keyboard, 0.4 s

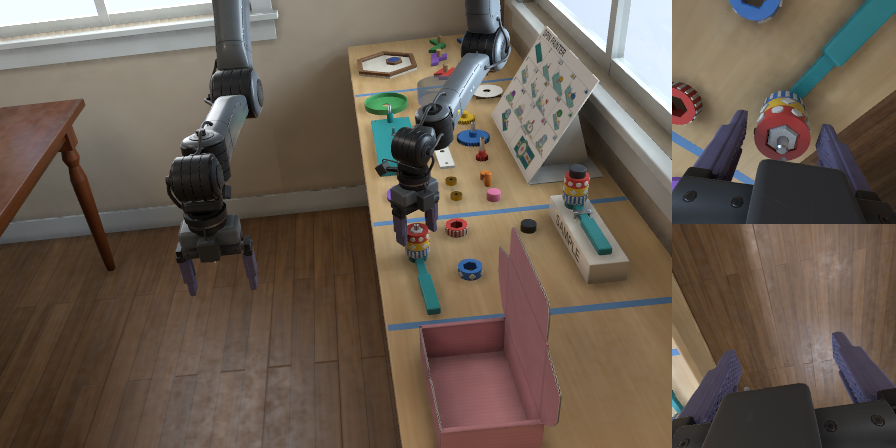R -269 703 906, 0 100 0, -100 0 -4, 94. L 90 843 1210, 0 100 0, -83 0 -56, 72. Base. Camera 915, -6 55 83, 99 10 0

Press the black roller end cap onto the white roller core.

L> d38 r37 w11
